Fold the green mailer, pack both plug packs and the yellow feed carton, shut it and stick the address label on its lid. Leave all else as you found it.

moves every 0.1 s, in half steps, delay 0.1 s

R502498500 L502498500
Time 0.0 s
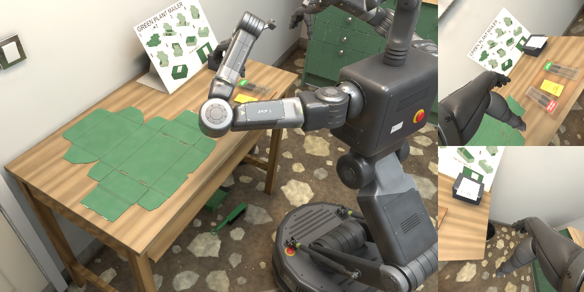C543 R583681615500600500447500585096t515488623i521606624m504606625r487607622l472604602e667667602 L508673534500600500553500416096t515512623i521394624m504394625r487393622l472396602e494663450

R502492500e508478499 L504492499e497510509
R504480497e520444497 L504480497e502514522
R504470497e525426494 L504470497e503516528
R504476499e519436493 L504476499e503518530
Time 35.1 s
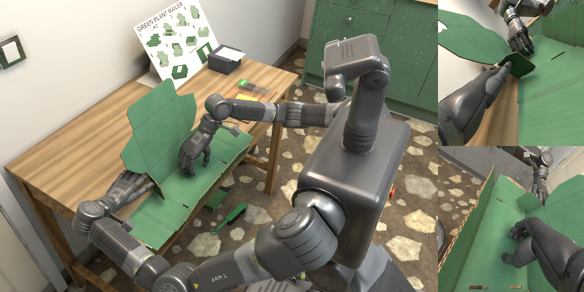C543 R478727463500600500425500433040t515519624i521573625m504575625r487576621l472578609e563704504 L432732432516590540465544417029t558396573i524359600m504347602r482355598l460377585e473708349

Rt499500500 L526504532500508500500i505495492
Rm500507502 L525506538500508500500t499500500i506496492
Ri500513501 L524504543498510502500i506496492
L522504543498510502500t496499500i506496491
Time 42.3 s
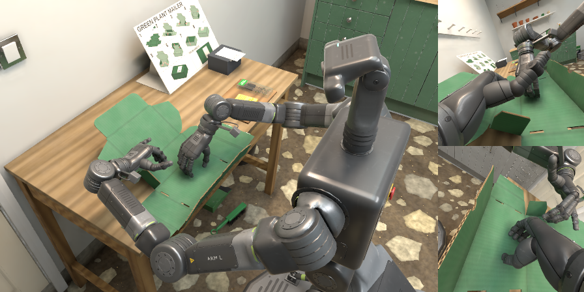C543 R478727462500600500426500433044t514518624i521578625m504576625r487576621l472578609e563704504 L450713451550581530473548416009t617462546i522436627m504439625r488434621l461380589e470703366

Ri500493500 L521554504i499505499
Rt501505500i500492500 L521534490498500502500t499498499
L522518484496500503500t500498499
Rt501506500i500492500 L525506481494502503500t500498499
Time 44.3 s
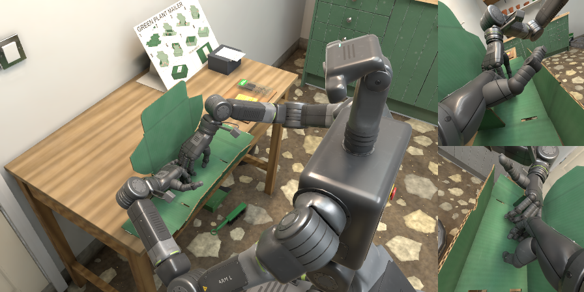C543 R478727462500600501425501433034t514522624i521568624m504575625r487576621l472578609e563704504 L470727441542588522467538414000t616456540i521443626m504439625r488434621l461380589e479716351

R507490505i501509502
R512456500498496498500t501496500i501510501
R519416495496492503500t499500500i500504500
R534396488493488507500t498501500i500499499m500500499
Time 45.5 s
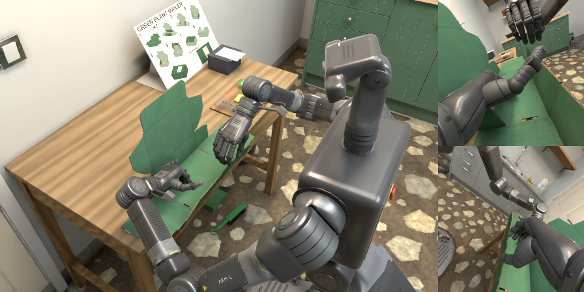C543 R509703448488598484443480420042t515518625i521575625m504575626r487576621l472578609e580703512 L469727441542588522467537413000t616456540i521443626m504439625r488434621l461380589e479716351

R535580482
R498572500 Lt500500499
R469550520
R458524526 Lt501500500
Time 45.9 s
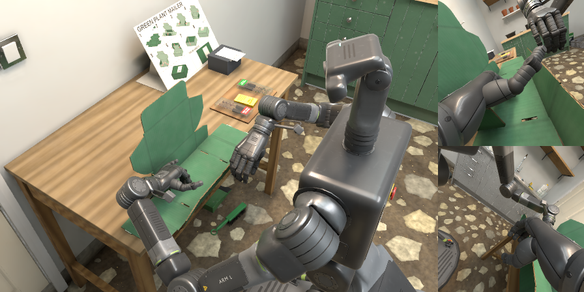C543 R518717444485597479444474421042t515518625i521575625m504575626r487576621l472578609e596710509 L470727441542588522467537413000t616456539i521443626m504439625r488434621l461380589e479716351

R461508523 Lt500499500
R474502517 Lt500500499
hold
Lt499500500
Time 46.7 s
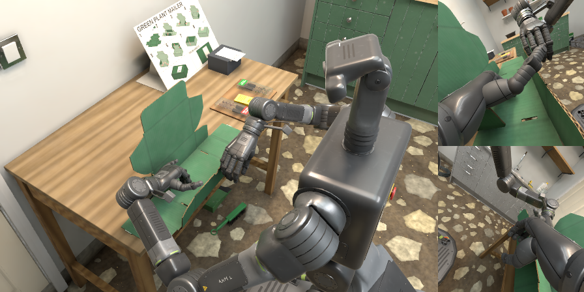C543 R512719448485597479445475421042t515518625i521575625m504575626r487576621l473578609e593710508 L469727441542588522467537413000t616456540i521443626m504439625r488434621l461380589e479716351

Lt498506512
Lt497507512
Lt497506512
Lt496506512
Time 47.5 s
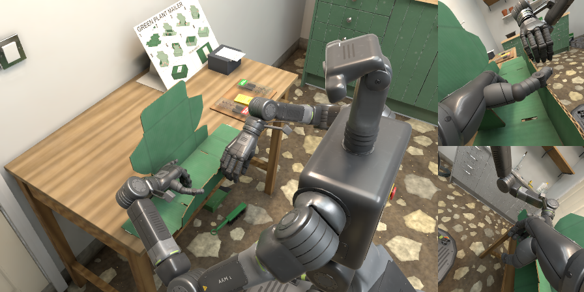C543 R512719448485597479445475421042t515518625i521575625m504575626r487576621l473578609e593710508 L470727441542588522467537413014t610471569i521443626m504439625r488434621l461380589e479716351

Lt493506513
Lt494504511
Lt495501508
Lt496500506
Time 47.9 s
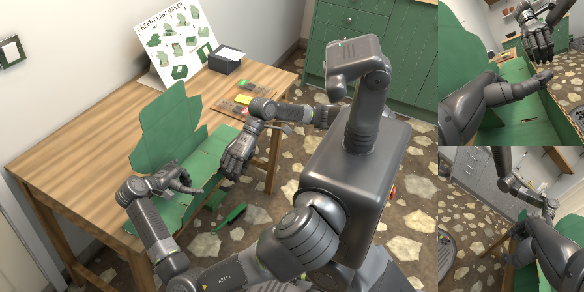C543 R512719448485597479444475421042t515518625i521575625m504575626r487576621l472578609e593710508 L470726441544588521468537413016t609472573i521443626m504439625r488434621l461380589e479716351

R509500505l501500500 Lt496501505
R534500508 Lt497502505
R557506527500502500500 L500524500501502492500t497503505
R572520553500508500500
R574532576500512498500 Lt497504505
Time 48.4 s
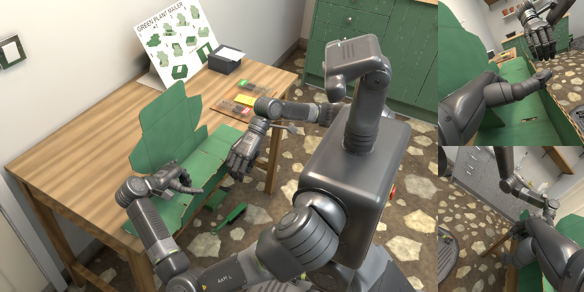C543 R518720450485597479444475421042t515518625i521575625m504575626r487576621l473578609e601708510 L469727441543588521467537413015t609471572i521443626m504439625r488434621l461380589e479716351

R576538586500512498500 Lt498504505
R574538587500512500500e630412502 Lt498504505
R574538585500512500500e616388502 Lt498503506
R563534572500510498500e583378508 Lt498502506
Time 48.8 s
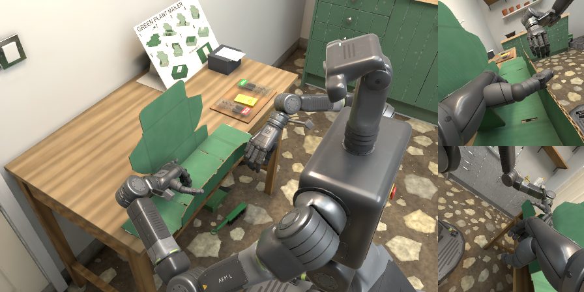C543 R533726466483597481438474426042t515518625i521575625m504575626r487576621l473578609e628694512 L470727441543588521467537413017t610473572i521443626m504439625r488434621l461380589e479716351

R544524553500506498500e546396510 Lt497501507
R528516536500504498500e524422508 Lt496499507
R523514528500504498500e515436505 Lt495498506
R523514526502504498500e514450502 Lt494498506
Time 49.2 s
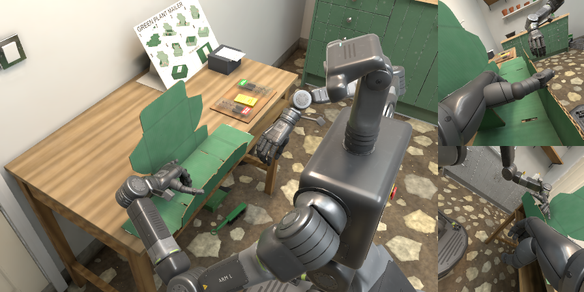C543 R543731478482597481434474430042t515518625i521575625m504575626r487576621l473578609e639674514 L470727441543588521467537413016t611473572i521443626m504439625r488434621l461380589e479716351

R521512527500504500500e521480490
R516510524500504500500e522504484
R509506515
Lt496501506
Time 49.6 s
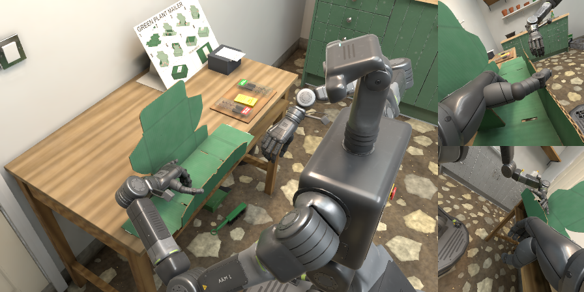C543 R548734483481596481432474431042t515518625i521575625m504575626r487576621l473578609e643669512 L470727441543588521467537413014t608470572i521443626m504439625r488434621l461380589e479716351

hold
hold
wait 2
R494500499
R492500499
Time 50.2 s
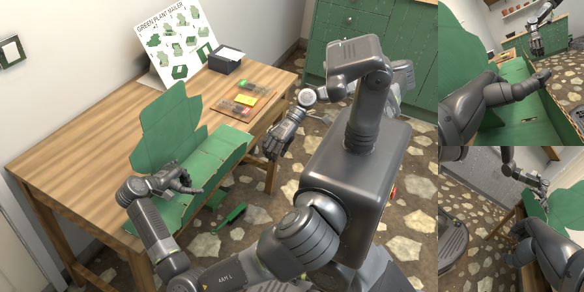C543 R548734484482597482432474432042t515518625i521575625m504575626r487576621l473578609e644670512 L470727441543588521467537413014t608470572i521443626m504439625r488434621l461380589e479716351

hold
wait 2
Rt502501500i500502500
Rt524513499i500512500m500509502r500503501
Rt546534488i502542492m500534502r499519501l497507499
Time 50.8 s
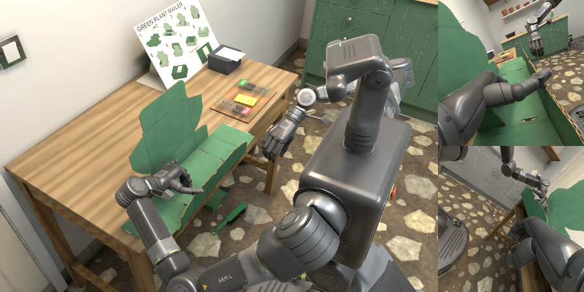C543 R548734483482597482432474432042t516518625i521576625m504575626r487576621l473578609e643669513 L470727441543588521467537413014t608470572i521443626m504439625r488434621l461380589e479716351

Rt549553471i504557479m500555492r497542495l493519496
Rt524563458i505549473m501557481r496555483l490532487
Rt493555459i503524482m501536481r497541481l491532482
Rt484532477i501509491l495523483
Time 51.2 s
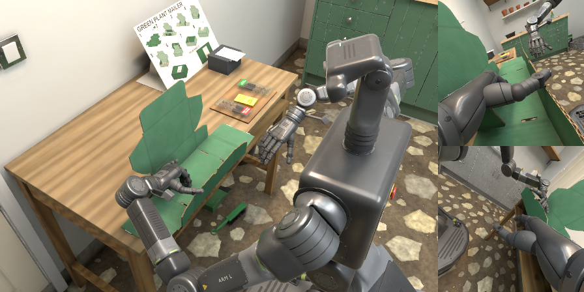C543 R548734483482597482432474432046t573571597i525633607m504631620r484619617l466598604e643669513 L470727441543588521467537413014t608470572i521443626m504439625r488434621l461380589e479716351

Rt488513491i500504496m500510490r499509492l498511490
Rt495504498m500507494r499507493l499506494
Rt497501500m500505495e500506498
Rm500502498e505524491
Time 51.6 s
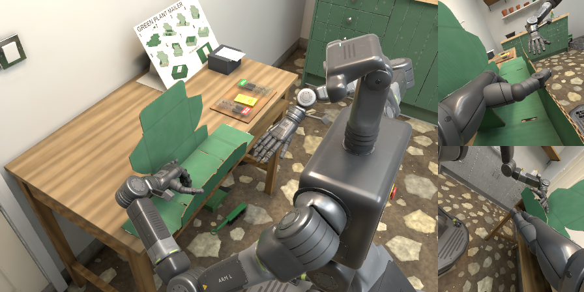C543 R548734483482597482432474432029t557604574i526644597m505652604r482642601l461622587e643669513 L470727441543588521467537413014t608470572i521443626m504439625r488434621l461380589e479716351

Ri500500499r500501499l499501498e515550479
Re519572468
Ri501500500l500500499e514582463
Rl500499501e509584460
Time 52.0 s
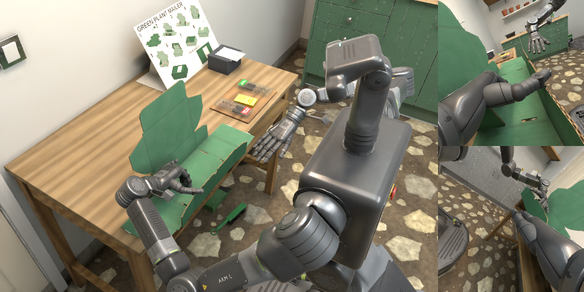C543 R548734483481597482432474432030t555604574i526644596m505654602r482645598l460624584e645677509 L470727441543588521467537413014t608470572i521443626m504439625r488434621l461380589e479716351

Ri500499501e503582459
Re496584456
Re491574459
hold
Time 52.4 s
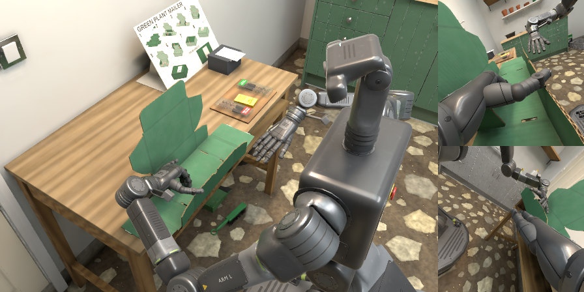C543 R548734484481597482432474432029t555604574i527643597m505654602r482645598l460623585e646693501 L470727441543588521467537413014t608470572i521443626m504439625r488434621l461380589e479716351

R496500501
hold
hold
hold
R475508510502498502500
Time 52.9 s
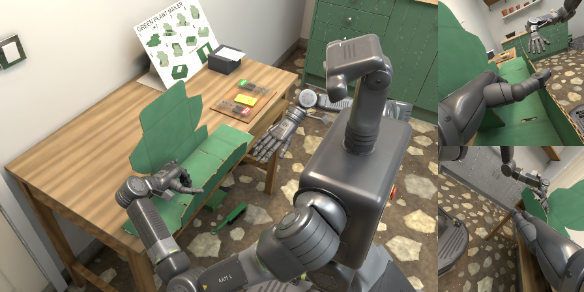C543 R548734483482597482432474432029t555604574i527643597m505654602r482645598l460623585e645699498 L470727441543588521467537413014t608470572i521443626m504439625r488434621l461380589e479716351

R453514522503498506500
R439512533
R437504537
R438498539
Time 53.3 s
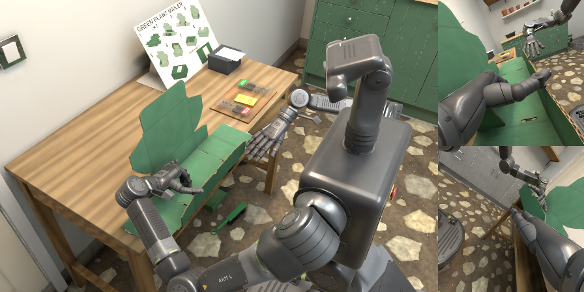C543 R540736488479596483433473431029t555604574i527643597m505654602r482645598l460623585e639701501 L470727441543588521467537413014t608470572i521443626m504439625r488434621l461380589e479716351

R439496537
R437496533r499501499
R434494528
R433492512502502500500r498500500
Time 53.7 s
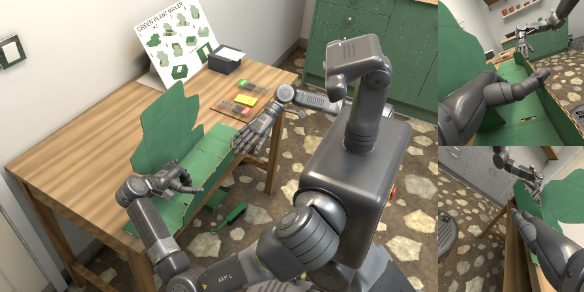C543 R528736495479596483433473431029t555604574i527643597m505654602r484645598l460622585e627705506 L470727441544588521467537413011t607468572i521443626m504439625r488434621l461380589e479716351

R436492493r498498501
R444496471r499500499
R452498456m498501499r500501499
R463498441m498501499
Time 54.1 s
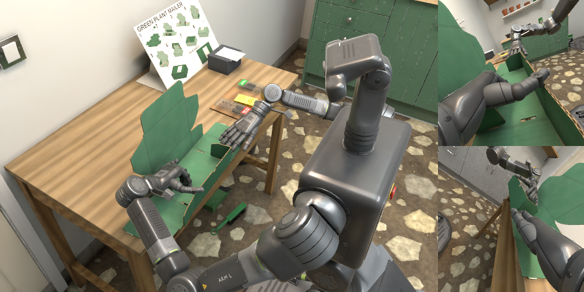C543 R517735493479596484433474431029t555604574i526642598m505653603r482644598l460622585e615709507 L470727441544588521467537413012t608468572i521443626m504439625r488434621l461380589e479716351

R477500435m499500500 L498520498
R488500455
Ri503501499m501500500
R497500496i503501499
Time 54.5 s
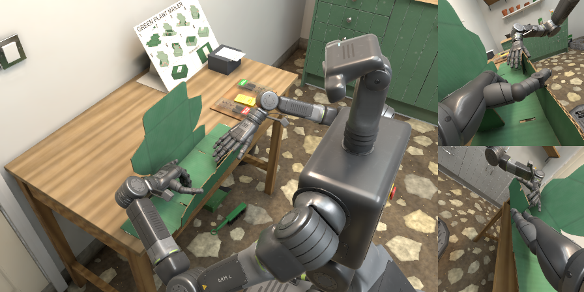C543 R513734483479596484432474431029t555604574i525642598m504653602r482645598l460622585e611712505 L469727441544587521467537413014t608470572i521443626m504439625r488434621l461380589e479716351

Ri503502498
Ri503502498
Ri504501499
R506500513
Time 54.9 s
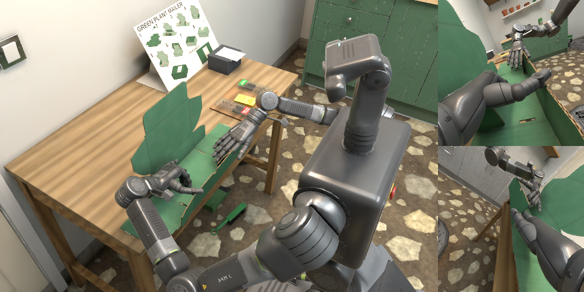C543 R513734483479596484432474431030t555604574i526644596m505653602r482645598l460622585e611712505 L469727441544587521467537413014t608470572i521443626m504439625r488434621l461380589e479716351

R521498541i503501499
R534496567i503501499
R538494577i502501499
R533496584498498500500
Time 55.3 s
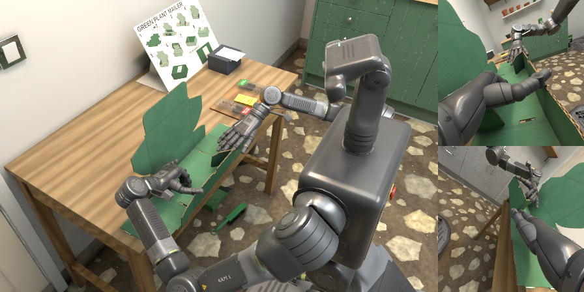C543 R517734492479596484432474431030t555604574i529645595m505653602r482645598l460622585e614710507 L469727441544587521467537413014t608470572i521443626m504439625r488434621l461380589e479716351

R525496595494498501500i498500500
R510498604492496499500
R492498607492496499500
R465498603492496501500i499499501
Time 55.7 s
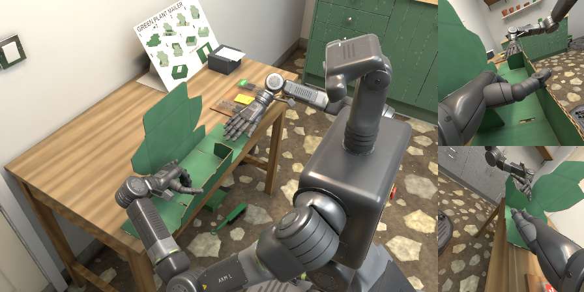C543 R522733511479595479434470431030t555604574i527645595m505653602r482645598l460622585e616706509 L470727441544587521467537413014t608470572i521443626m504439625r488434621l461380589e479716351

R437498594494498503500
R414504578496498503500i500499501
R399514560i500499501
R401518527
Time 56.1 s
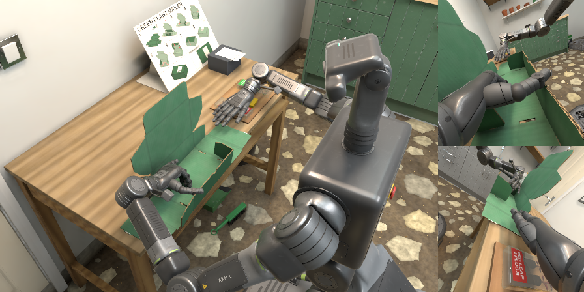C543 R510734528477594474436465431030t555604574i527644596m505653602r482645598l460622585e596704513 L470727441544587521467537413014t608470572i521443626m504439625r488434621l461380589e479716351

R414514486
R431508453
R444504435
R472500432502502500500
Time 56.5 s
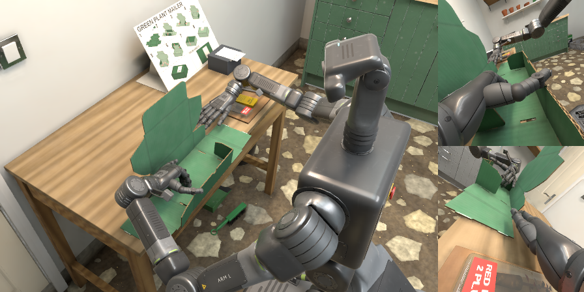C543 R494736525478594475436466431029t555604574i527643597m505653602r482645598l460622585e579702512 L469727441544588521467537413014t608470572i521443626m504439625r488434621l461380589e479716351

R512498441504504499500
R546496449504506497500
R557494452503506495500
R554492446503506495500
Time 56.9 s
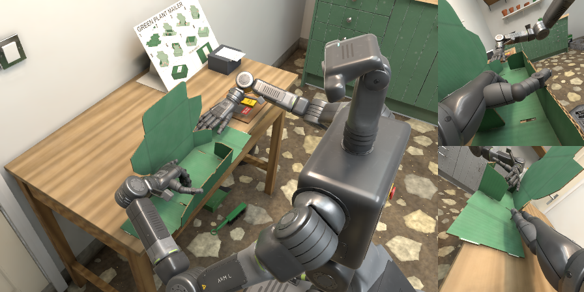C543 R497736514478595478433469432029t555604574i525643597m505653602r482645598l460622585e586708509 L469727441544588521467537413014t608470572i521443626m504439625r488434621l461380589e479716351

R544490440505508495500i503500500
R531492434505512495500
R512494431503514495500i503500499e546504494
R492496432502512498500
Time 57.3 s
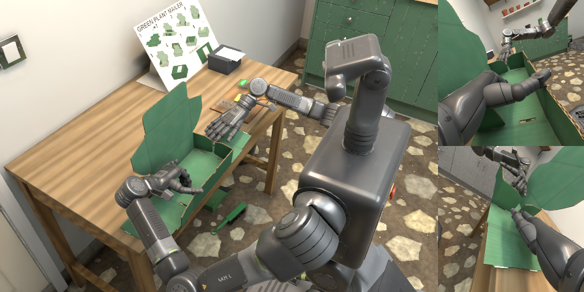C543 R506734502480596482427473437029t555604574i527643597m504653602r482645598l460622585e601711508 L469727441544587521467537413014t608470572i521443626m504439625r488434621l461380589e479716351

R474500433502510498500i499500500
R459500436500506498500i499499501
R448500444500504500500
R452500460i500501500
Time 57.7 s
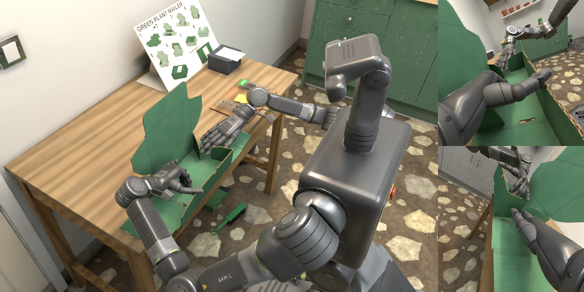C543 R501734489480597484423475441029t555604574i526642597m504653602r482645598l460622585e602713506 L470727441544587521467537413014t608470572i521443626m504439625r488434621l461380589e479716351

R472500478t499501500r500499501
hold
Rt501500500i500500499
Rt501500500i500501498r500501498
